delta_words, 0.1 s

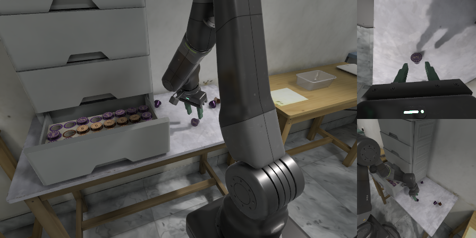R 64 473 724, 18 96 22, -78 0 63, 45. Base. Camera 536, 0 57 82, 100 1 0

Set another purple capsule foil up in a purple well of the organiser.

R down 9 B500500500
